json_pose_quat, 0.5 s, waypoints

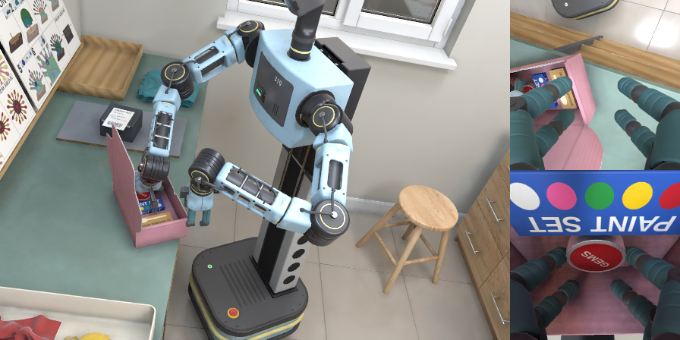R 467 -80 829, 0 -52 -86, 100 0 0, 50, tips 18 -32 131, 19 34 131, -19 24 130, -19 -24 130. L 415 210 997, -7 -25 -97, 25 93 -26, 41, tips 18 29 131, 19 -29 131, -19 -29 131, -19 28 131. Base. Camera 842 1037 1960, -44 -63 -64, -88 44 18
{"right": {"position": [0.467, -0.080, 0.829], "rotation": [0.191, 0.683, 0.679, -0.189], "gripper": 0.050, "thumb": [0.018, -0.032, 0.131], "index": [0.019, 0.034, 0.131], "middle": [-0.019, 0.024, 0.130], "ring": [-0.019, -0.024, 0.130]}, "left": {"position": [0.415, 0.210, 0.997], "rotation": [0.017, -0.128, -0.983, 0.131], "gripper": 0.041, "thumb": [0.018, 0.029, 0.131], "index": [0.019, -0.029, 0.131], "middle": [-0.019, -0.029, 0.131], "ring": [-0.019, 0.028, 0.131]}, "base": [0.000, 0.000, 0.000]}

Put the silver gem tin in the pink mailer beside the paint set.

{"right": {"position": [0.467, -0.081, 0.827], "rotation": [0.191, 0.682, 0.680, -0.189], "gripper": 0.058, "thumb": [0.018, -0.037, 0.131], "index": [0.019, 0.039, 0.131], "middle": [-0.019, 0.030, 0.131], "ring": [-0.019, -0.031, 0.131]}, "left": {"position": [0.416, 0.210, 0.997], "ring": [-0.019, 0.029, 0.131]}}
